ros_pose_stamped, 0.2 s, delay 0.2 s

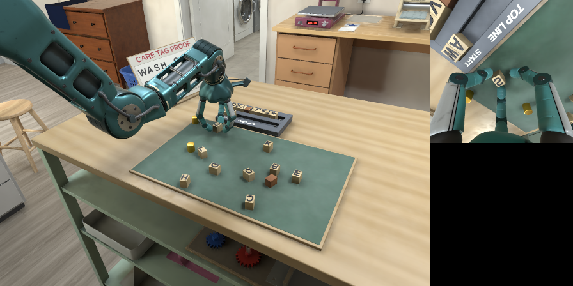R 579 -50 33, 1 0 -100, -95 -30 -1, 37, tips 0 -27 153, 23 13 153, -23 13 153. Base. Camera -90 -481 494, 69 46 -55, 52 -85 -6
pose: {position: {x: 0.5793, y: -0.0495, z: 0.0325}, orientation: {x: -0.805, y: 0.593, z: -0.001, w: 0.003}}
gripper: {position: 0.0372}
thumb: {thumb_x: 0.0000, thumb_y: -0.0271, thumb_z: 0.1529}
index: {index_x: 0.0233, index_y: 0.0135, index_z: 0.1528}
middle: {middle_x: -0.0231, middle_y: 0.0133, middle_z: 0.1528}
base: {forward: 0.0000, left: 0.0000, turn_left: 0.000}

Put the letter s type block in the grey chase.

pose: {position: {x: 0.5794, y: -0.0495, z: 0.0327}, orientation: {x: -0.805, y: 0.593, z: -0.001, w: 0.003}}
gripper: {position: 0.0209}
thumb: {thumb_x: 0.0000, thumb_y: -0.0191, thumb_z: 0.1529}
index: {index_x: 0.0153, index_y: 0.0087, index_z: 0.1524}
middle: {middle_x: -0.0168, middle_y: 0.0096, middle_z: 0.1529}
